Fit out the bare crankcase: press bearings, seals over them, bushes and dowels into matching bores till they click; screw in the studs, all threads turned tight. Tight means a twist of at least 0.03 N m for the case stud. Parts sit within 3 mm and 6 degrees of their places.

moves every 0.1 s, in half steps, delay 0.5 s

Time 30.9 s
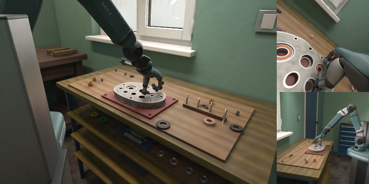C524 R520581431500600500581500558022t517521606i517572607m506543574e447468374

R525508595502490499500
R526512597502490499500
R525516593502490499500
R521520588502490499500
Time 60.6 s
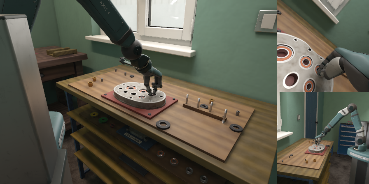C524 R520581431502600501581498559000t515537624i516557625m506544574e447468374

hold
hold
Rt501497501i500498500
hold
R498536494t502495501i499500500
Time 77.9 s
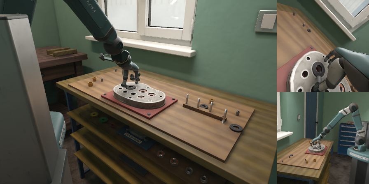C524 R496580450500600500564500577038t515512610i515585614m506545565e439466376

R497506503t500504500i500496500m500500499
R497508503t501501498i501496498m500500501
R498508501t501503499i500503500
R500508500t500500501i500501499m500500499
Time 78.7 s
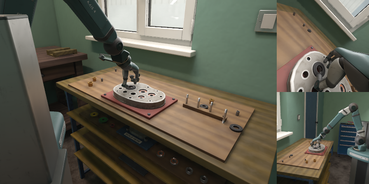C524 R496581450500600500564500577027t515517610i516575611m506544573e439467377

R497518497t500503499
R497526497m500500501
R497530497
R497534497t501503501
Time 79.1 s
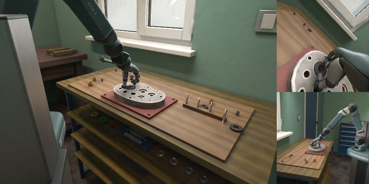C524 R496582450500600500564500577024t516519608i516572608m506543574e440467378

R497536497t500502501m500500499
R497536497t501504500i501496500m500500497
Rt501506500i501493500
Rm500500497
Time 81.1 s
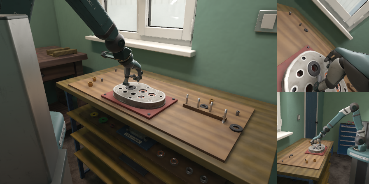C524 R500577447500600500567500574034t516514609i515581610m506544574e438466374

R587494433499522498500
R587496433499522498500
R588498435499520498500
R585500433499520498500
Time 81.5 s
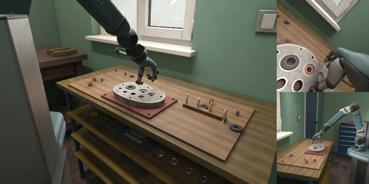C524 R516572435500600501579500561032t515515608i515580610m506544574e441466371

R585502433500518500500
R585504433500518500500
R587508433499516498500
R585510433499516498500
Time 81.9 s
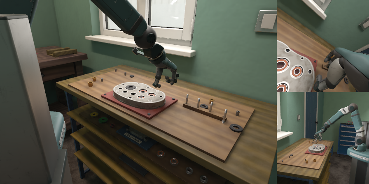C524 R535570422500600500588500547032t515515608i515580610m506544574e448467370

R583512434500516500500
R583518434499514498500
R582524437499514498500
R577530440499512498500
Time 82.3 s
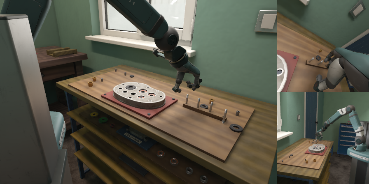C524 R553571409499600500594501534032t515515608i515580610m506544574e458471369

R570538445499512498500
R557546456499510498500
R540548468499506498500
R521542482
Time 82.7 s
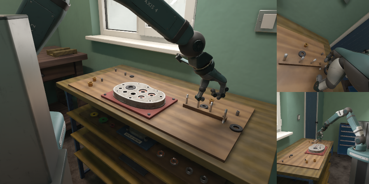C524 R572573395500600500597500523032t515515608i515580610m506544574e470478367

R509530491
R503516497
hold
hold
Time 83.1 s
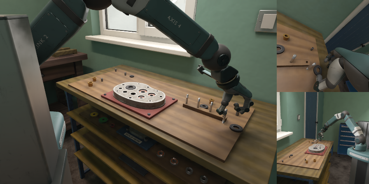C524 R587581384499600500599500514032t515515608i515580610m506544574e482488365

hold
R501510504
R503520508
R502522506
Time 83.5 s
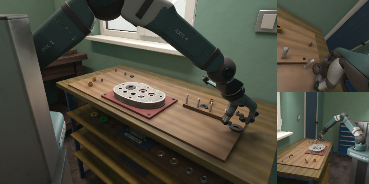C524 R590588381500600500599500513032t515515608i515580610m506544574e486492364

R501518502
R500512500500500500500
R500508500
hold
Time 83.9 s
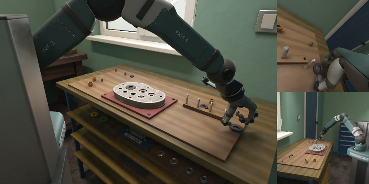C524 R591590382500600500599500513032t515515608i515580610m506544574e486493364

hold
hold
Rt501505498i501495498
hold
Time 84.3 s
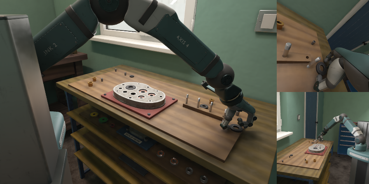C524 R591593383500600500599500514032t515515608i515580610m506544574e488495365

hold
Rt501505500i501495500
Ri501495500
Ri500495500
Rt500498499i500499499
Rt499501499i500497499m500500498
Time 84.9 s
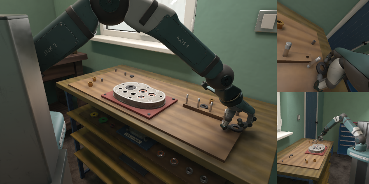C524 R591594382500600500599500514027t516518607i516576608m506544574e488495365

Rt500502499m500500497
hold
R500498500t501504499i501496499m500500497
R500496500m500500497
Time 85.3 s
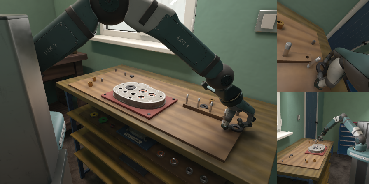C524 R591593382500600500599500514022t517521607i517573608m506544574e488495365

R500492500t500504499m500500497
R500488500m500500497
R500476500
R500460500m500500497
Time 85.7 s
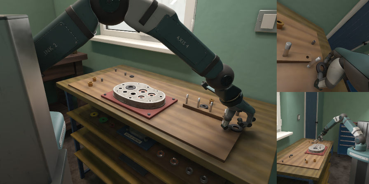C524 R591593382500600500599500514022t516521607i517572608m506544572e488495365

R495442504
R488426508500498500500
R473424520500496500500
R453438535500492500500m500501499
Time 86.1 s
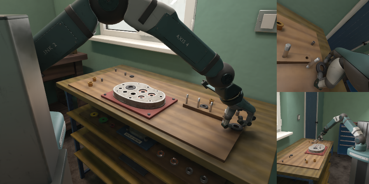C524 R591592382500600500599500514022t517521607i517572608m506544568e488494365

R434460549501490502500
R422476558501488502500
R415488562500486500500
R413498563500484500500
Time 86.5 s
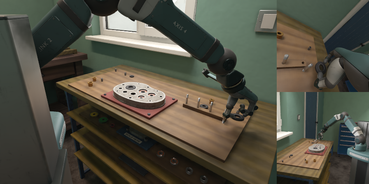C524 R590580383500600500599500514022t517521607i517572608m506544566e483489364

R414504565501484502500
R415506567501484502500
R415508567501484502500
R412510565501482502500
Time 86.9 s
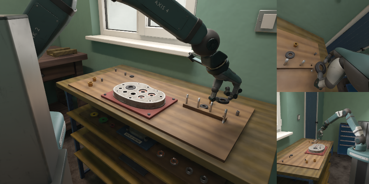C524 R577570393500600500598500521022t517521607i517572608m506545565e471479366

R412512565501480502500
R415512567501480502500
R415514567501480502500
R412516565501480502500
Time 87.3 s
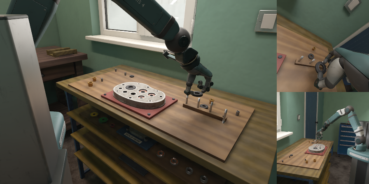C524 R558570406501600500595499533022t517521607i517572608m506545565e460472369

R414516565500478500500
R418516563500478500500
R427514558501482502500
R438514548501484502500
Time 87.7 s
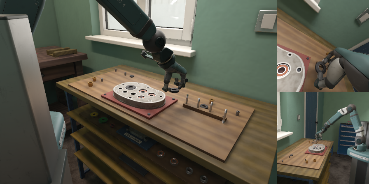C524 R539573419501600500589500546022t517521607i517572608m506545565e451469371

R456512534500488500500
R473512522i500496499
R485510513501498502500t501502499i500497499m500499501
Rm500499502
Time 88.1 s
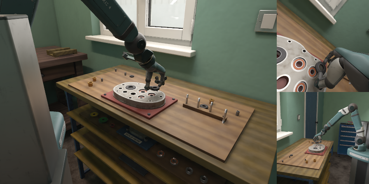C524 R521576432501600500580500559022t517521607i517572608m506545565e445467373

hold
Rt500502499m500500502
hold
R500502500
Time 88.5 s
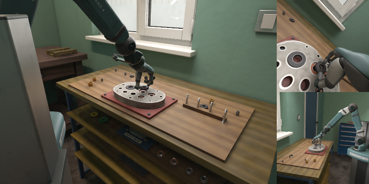C524 R511579439500600500575500566022t517521607i517572608m506545565e443467375

R500504500
R500508500
R500510500
R500510500
R500510500
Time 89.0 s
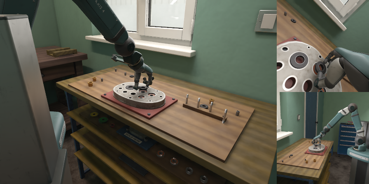C524 R511580440500600500575500566021t517521606i517572608m506544567e443467375

R500508500
R500506500
hold
hold
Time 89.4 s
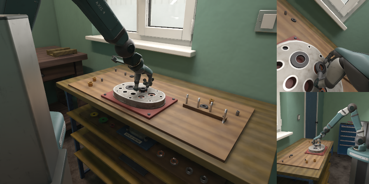C524 R511581440500600500575500566022t517521606i517572608m506544568e444468376

hold
Rt499501500i500499500
Rt500500501i500499500
Rt500498500i500502500
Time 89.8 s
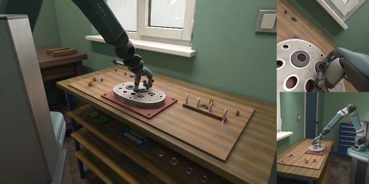C524 R511583440500600500575500566021t517521606i517572608m506544568e445468377

Rt499496500i500505500
Rt499493501i499508501m500500502
Rm500499504
Rm500499505
Rm500500504
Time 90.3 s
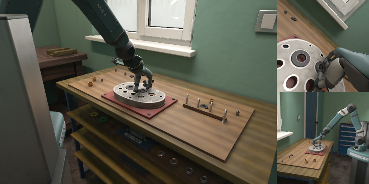C524 R511583440500600500575500566021t517521607i517572608m506544568e445468377

Rm500500503
R500498500
R500492500
R502482499
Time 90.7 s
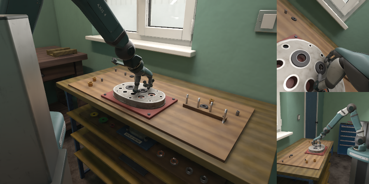C524 R511583440500600500575500566031t516515608i516578609m506544569e445468377

R502482499
R502490499
hold
hold
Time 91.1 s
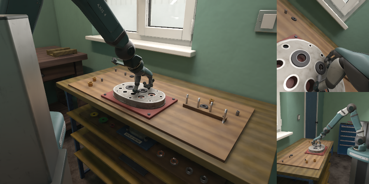C524 R511583440500600500575500566032t516514608i516579609m506543574e445468377

hold
R497502503t501512499i501488499
R496504506500498500500
R497506503
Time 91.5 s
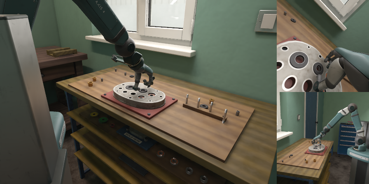C524 R511580440500600500575500566032t516514608i516579609m506543574e444467375

R499506503t501506499i501495499
Rt499496499i500498499
R500504500t499497500i500498500
R500506500t500500499
R500508500t501503500
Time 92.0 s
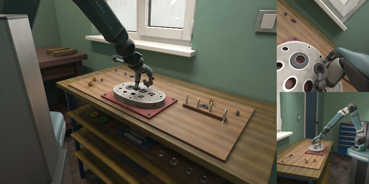C524 R510581440500600500574500567020t517522607i517571608m506543574e444467376

R499512498
R497516499t500502499i500497498m500500499
R497520497500500500500t500505498i501494498m500500497
R497526497t500507498i501492498
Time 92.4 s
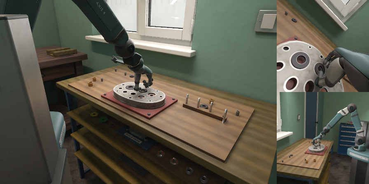C524 R510582441500600500574500567016t516524607i517567607m506543574e444468376

R497530497i501494499m500500497
R494534496m500500497
Rt501503501i500499501m500500497
Rt501500503i500501503m500500497
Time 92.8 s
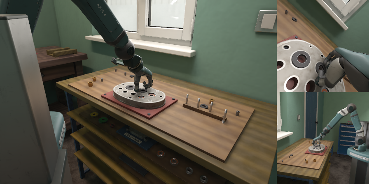C524 R510583441500600500574500567013t517526606i517566607m506543574e445468377

Rt501498503i499502503m500500497
Rt501497503m500500497
R500530500i499503504m500501498
R500520500t501495504i499504504m500500501
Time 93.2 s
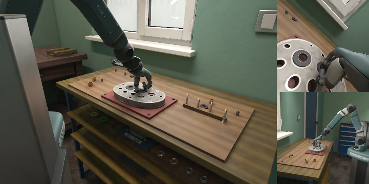C524 R510584440501600501574498567007t517530603i519561604m506543570e446468378

R501508502t500493504i498508504m500500506
R503498501t500492504i498510504
R503490501t500492503i498510504m500500506
R502482499t501494502i499508502m500500504
R501478502t500498501i499503501
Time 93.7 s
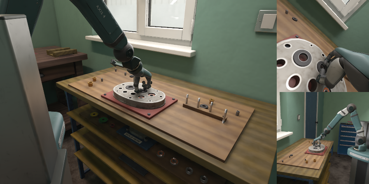C524 R510584440501600501574498567006t517531602i519561603m506544565e446468377

R496484520500496500500i500500499
R492492545500492500500t500501500i500498500
R488498571500486500500
R484500590500484500500
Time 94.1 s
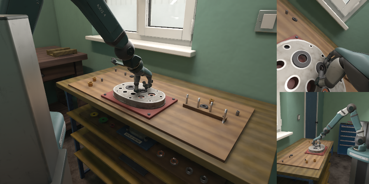C524 R510583441500600500574500567017t517524606i517569607m506543571e445468377

R479502600500482500500
R477504602502482499500
R478504604502484499500
R476506605502484499500
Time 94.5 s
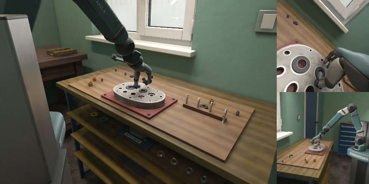C524 R509580445500600500572500569020t517522607i517572607m506543574e444468377

R476508605500486500500
R476508605500486500500
R478510604502488499500
R477512602502488499500
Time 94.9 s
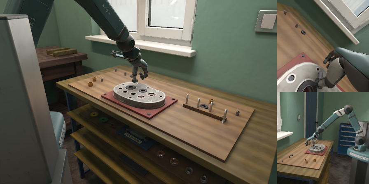C524 R506580465500600500563500578019t517523607i517571608m506543574e447472387

R478514598502488499500
R480516591502490499500
R483520575502492499500
R486520559502494499500
